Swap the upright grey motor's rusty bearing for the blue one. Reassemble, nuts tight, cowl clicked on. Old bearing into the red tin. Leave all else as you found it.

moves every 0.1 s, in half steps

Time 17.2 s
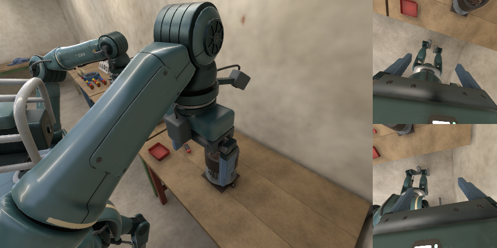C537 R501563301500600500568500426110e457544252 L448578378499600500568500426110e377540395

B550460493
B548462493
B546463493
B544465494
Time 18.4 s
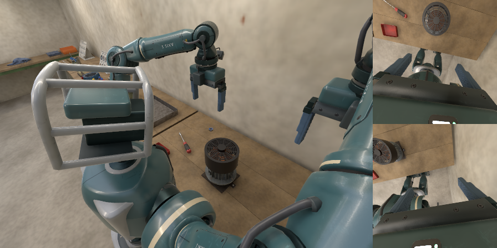C537 R560564299500600500564500423110e514544252 L511578379499600500564500423110e440540399

B509493498
hold
hold
hold
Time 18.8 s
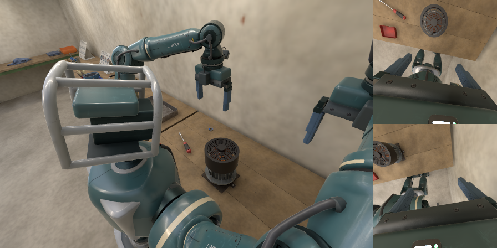C537 R563563299500600500564500423110e517544252 L514578379499600500564500423110e443540399

hold
hold
hold
B502504500
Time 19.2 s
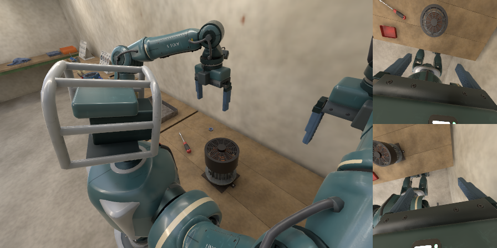C537 R563563299500600500564500423110e517544252 L514578379499600500564500423110e443540399

B505512500
B509520500
B512525500
B512526500
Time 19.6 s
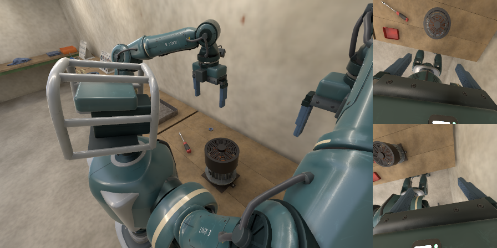C537 R561563306500600500564500423110e515544260 L511578386499600500564500423110e441540406

B510523500
B507515500
hold
hold
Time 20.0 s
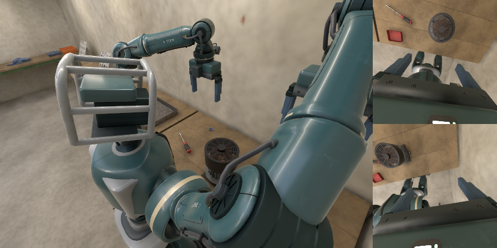C537 R558563314500600500564500423110e512544267 L509578394500600499564500423110e439540414

hold
hold
hold
hold
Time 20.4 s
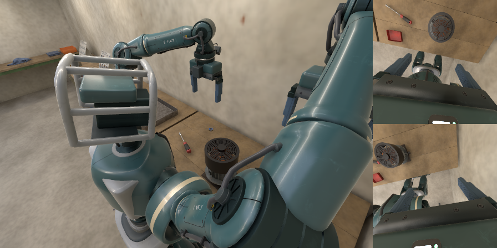C537 R559563313500600500564500423110e513544267 L510578393499600500564500423110e439540413

hold
R495518509500500500460e509508489 L493518518500500500460
R490540521500500500460e521518481 L486540538500500500460
R487558531500500500460e531528476 L478566563500500500460
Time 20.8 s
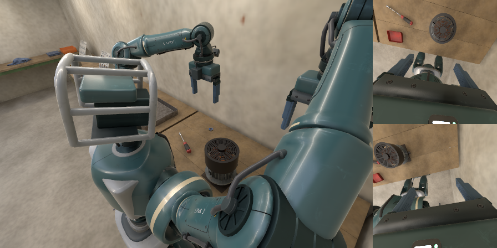C537 R558567315500600500564500423096e515546265 L508582396499600500564500423097e437540416

R486568535500500500464e541536477 L472580576500500500460
R482578543e541534482 L468588585500500500460e462536586
R481586547 L468588585500500500460
R480590549 L469590584500500500460
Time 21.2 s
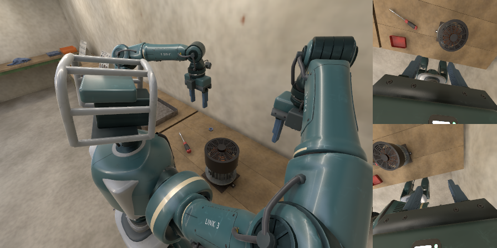C537 R555583324500600500564500423060e522552261 L502600413499600500564500423061e429547432

R480592549e529516503 L469588584500500500460
R480590549e538520508 L469588584500500500463
R481588547 L470588585
R481582544 L470588585e465560560
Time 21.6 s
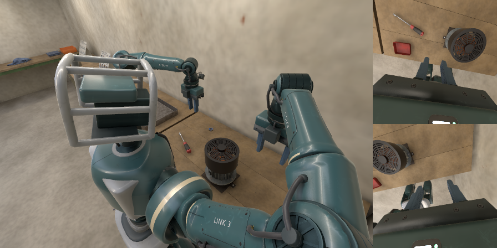C537 R551602334500600499564500423060e528555263 L496618430499600500564500423025e422556444

R482574540e526506522 L469588584501500498500e466574563
R487560534e531516519 L469588584e464578558
R491548526502500501500e527512515 L470588585e465582551
R494528513 L472588583e467576543
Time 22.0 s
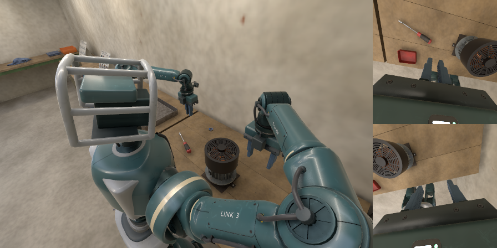C537 R548615341500600500564500423060e534556268 L489637448500600500564500423015e415572457

L470586582e468574535
L475570567e472560524
L482552550501498498500e481538513
L491528526
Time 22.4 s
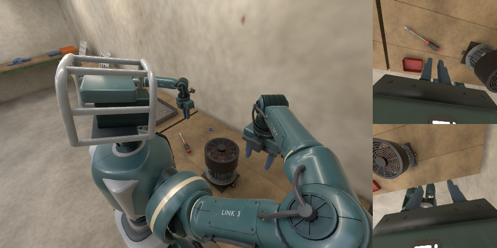C537 R547617342500600500564500423060e534556268 L484652462500600500564500423015e409584462

hold
L502500501
hold
hold
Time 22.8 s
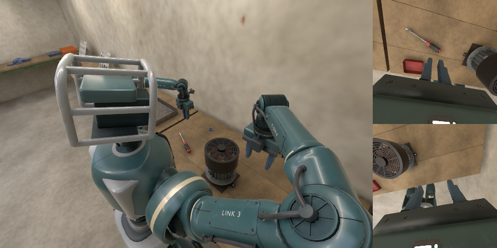C537 R548617342500600500564500423060e534556268 L483653463500600500564500424015e409585462

hold
R505498497503504500500
R511496491504508501500
R514494483507510501500
R519494477509512502500e493518465
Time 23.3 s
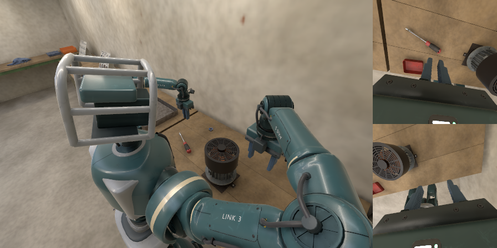C537 R549616340499600503560503420060e534558265 L483653463500600500564500424015e409585462

R522494474510516503500e491524458
R523494470513518506500e492532454
R526496467516520506500e494542448
R527500465518522507500e495548446
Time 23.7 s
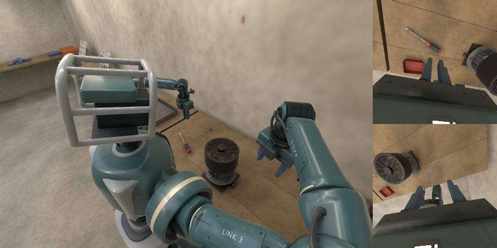C537 R554615334497599513550513414060e532565256 L483653463500600500564500424015e409585462

R524504465519522511500e496556449
R520510470520520514500e499566452
R518516476521518515500e503576456
R516520484523516517500e510584464
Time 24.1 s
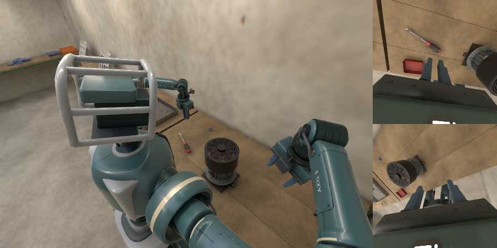C537 R558616328492596526537528411060e532579245 L483653463500600500564500424015e409585462

R511526493523514519500e515590473
R506530505522508521500e522590487
R500532521522502521500e528592500
R493530536519498521500e537592512
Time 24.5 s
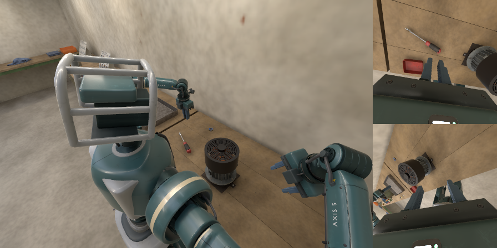C537 R560623329479587545524549416060e536598242 L483653463500600500564500424015e409585462

R487528549516494521500e544592529
R482528558513490519500e549580544
R500498500500500500500
hold
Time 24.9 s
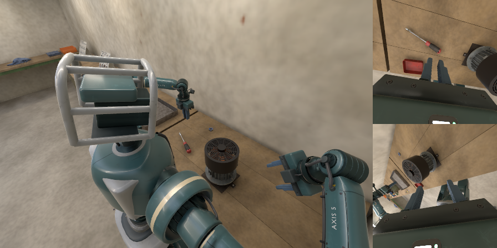C537 R559625333472583549522555419060e541607245 L483653463500600500565500424015e409584462

hold
hold
hold
R498502499
R498510499e497502497 L500510500
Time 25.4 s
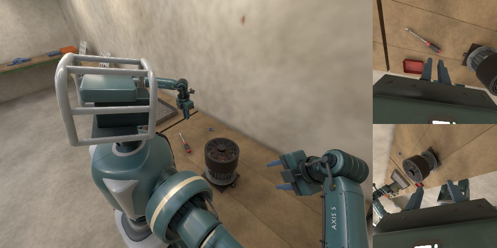C537 R558625333472582549522555419060e541607245 L483653463500600500565500424015e409584462

R500518500e498516499 L500518500
R500520500e502522501 L500520500
Re500512500
hold
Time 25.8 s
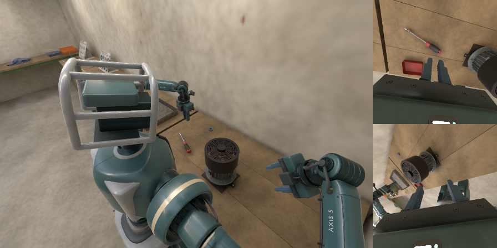C537 R558629333472583549521555419060e541610244 L483657463500600500564500424015e409587462

hold
hold
hold
L500500500
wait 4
B497501500
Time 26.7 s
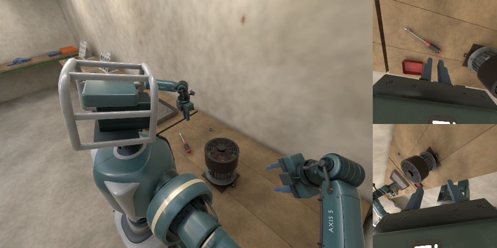C537 R558628333472583549522555419060e541610244 L483656463500600500564500424015e409587462

B490504500
B484507500
B487506500
hold
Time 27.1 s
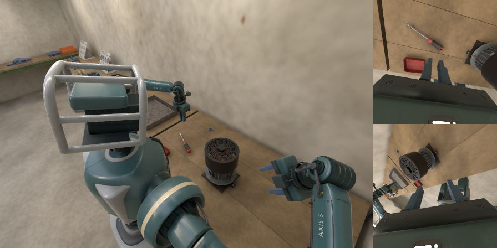C537 R552628332472583549522555420060e536610243 L477656462501600500564500424015e404587461

hold
hold
hold
hold
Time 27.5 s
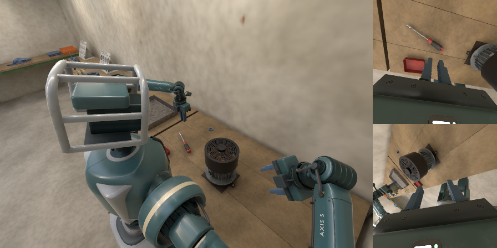C537 R553628332472583549522555419060e536610243 L478656462500600500564500424015e404587461

hold
hold
hold
R499500502
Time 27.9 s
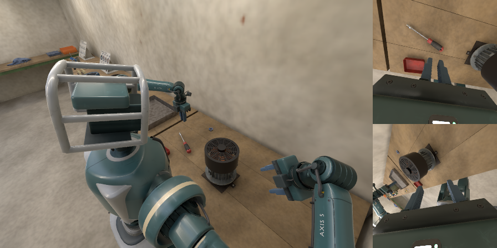C537 R553628332472583549522555419060e536610243 L478656462500600500564500424015e404587461

R493504515495496496500e533560536
R487506534492494491500
R479508559489492488500
R469510584486490486500e568550615
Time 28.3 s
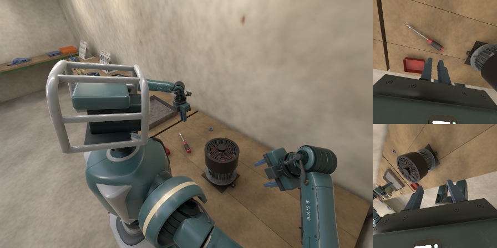C537 R550630340475587543529549417060e545624255 L479656462500600500564500424015e404587461

R459510601484486481500e566512626
R457512607483484480500e556476623
R457512607481482482500e546452622
R458514606479482482500e536444622
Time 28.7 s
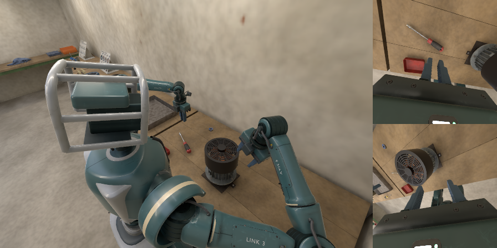C537 R542632360483594530542534416060e557621281 L478656462500600500564500424015e404587461

R458516606479482482500e522438629
R458518609480482483500e508438627 Le500498500
R458524606482484485500e494434625
R459530604482484487500e482452624
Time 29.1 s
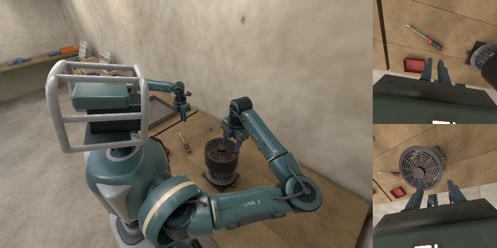C537 R534636382493599512556514418060e559608308 L478656462500600500564500424015e404587461

R464536593483484489500e474476614
R472546573484486491500e473498595
R483546545490490494500
R492536522
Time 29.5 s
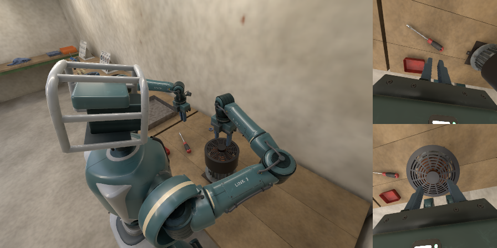C537 R528645398501600500565499424060e554605328 L478656462500600500564500424015e404587461

R499526504
R500518500
R500512500
hold
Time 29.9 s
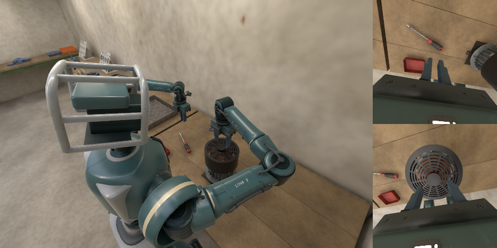C537 R528648398500600500565500424060e554607328 L478656462500600500564500424015e404587461

hold
hold
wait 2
R502514504
R502530507
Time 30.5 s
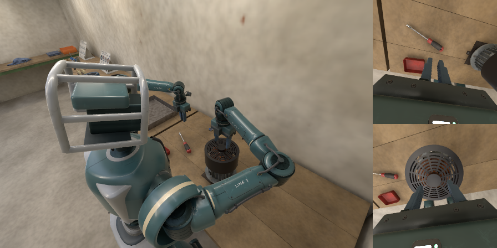C537 R528650398500600500565500424060e554608328 L478656462500600500564500424015e404587461

R500542506
R500544503
R500530500
hold
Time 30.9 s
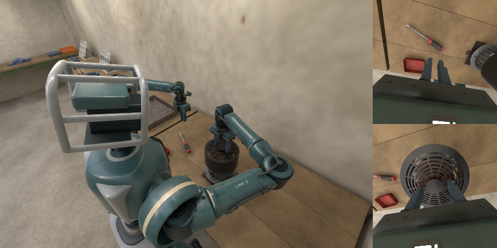C537 R528657399500600500565500424060e554612328 L478656462500600500564500424015e404587461

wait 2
R500502500
R500506500
R500510500
R500512500
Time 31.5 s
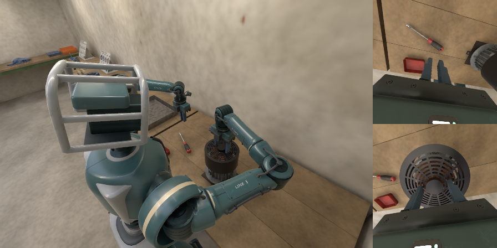C537 R528658399500600501565500424060e554613328 L478656462500600500564500424015e404587461

R500512500
R500510500
R500510500
R500500500
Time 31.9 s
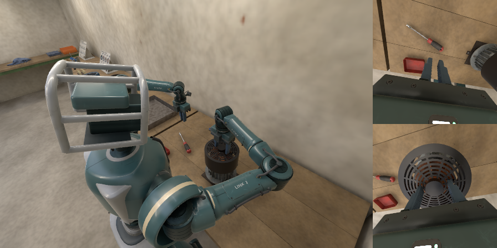C537 R528660399500600501565500424060e554613328 L478656462500600500564500424015e404587461

hold
hold
hold
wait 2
R502500501500500500460
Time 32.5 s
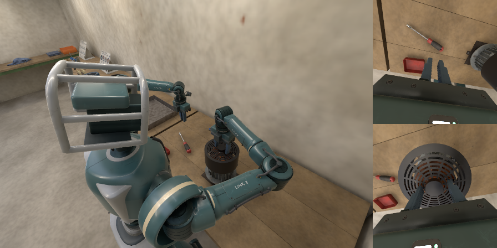C537 R528659399500600500565500424060e554613328 L478656462500600500564500424015e404587461

R502500501500500500460
R499500502500500500460
R499500502500500500460
R501500498500500500490
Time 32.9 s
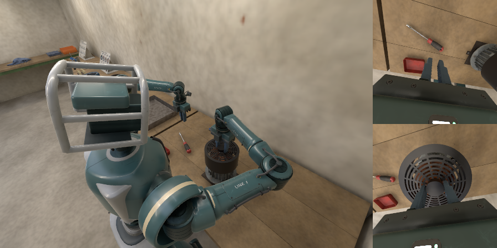C537 R528659399500600500565500424041e554613328 L478656462500600500564500424015e404587461

R501500498500500500490
R501496498500500500490
R500486500
R500472500
R500454500
R498448499
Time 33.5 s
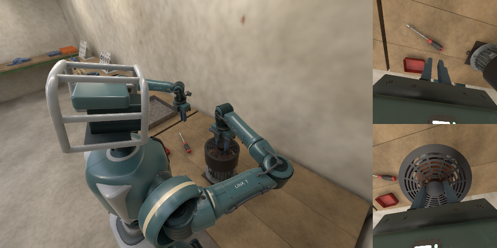C537 R528655399500600500565500424041e554611329 L478656462500600500564500424015e404587461

R500438500
R500432500
R500430500e494446500
R510436495e495434490
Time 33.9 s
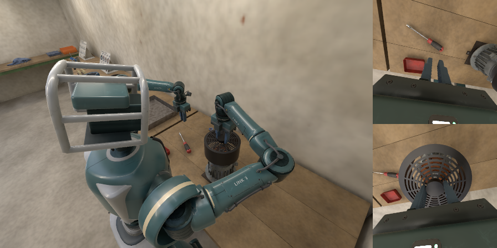C537 R528642399500600500565500424041e553603329 L478656462500600500564500424015e404587461

R531446485500502500500e499440476
R559462471500504500500e508462460
R587480456500504500500
R605502447500504500500
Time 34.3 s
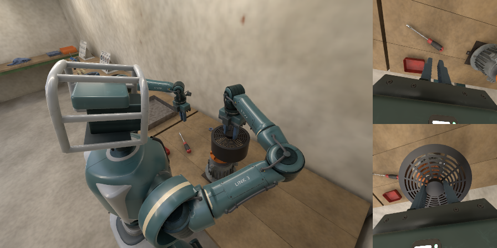C537 R539633393500600500563500422041e555595321 L478656462500600500564500424015e404587461

R612522445500504500500
R609538448498506499500
R602552450498506499500
R594568454
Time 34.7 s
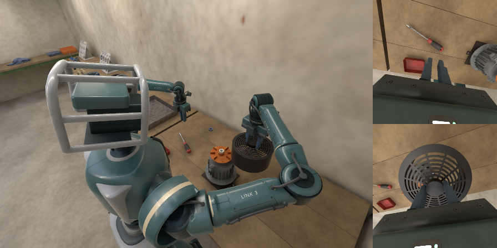C537 R561640382500600500560500420041e558601309 L478656462500600500564500424015e404587461

R586582457500504500500
R575592464500506500500
R563602469498506499500
R550610474500504497500
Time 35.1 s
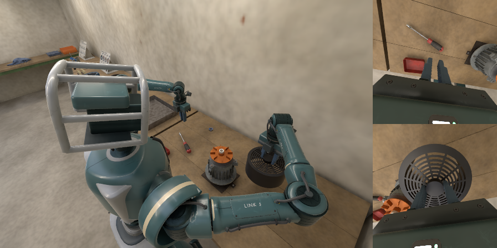C537 R578659374499600499558500418041e560610302 L478656462500600500564500424015e404587461

R538616480501504498500
R527618486500504500500
R516616493500504500500
R507600498
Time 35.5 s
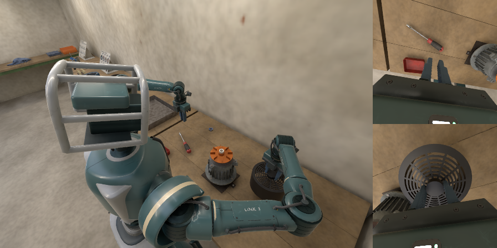C537 R584684371500600500556500417041e559620301 L479656462500600500564500424015e404587461

R501568498500502500500
R500534500
R499516502
R499508502
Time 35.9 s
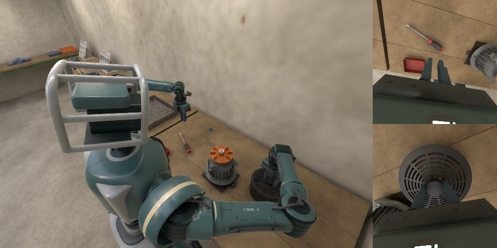C537 R584694371500600500555500417041e559624302 L478656462500600500564500424015e404587461

hold
R498504499498500499500
hold
hold
R500500500500500500500
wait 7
R500500500500500500510
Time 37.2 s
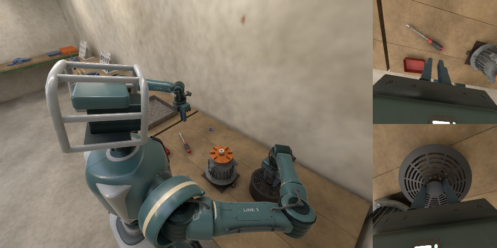C537 R584694371500600500555501416041e559624302 L478656462500600500564500424015e404587461

hold
hold
hold
R500498500
R500486500
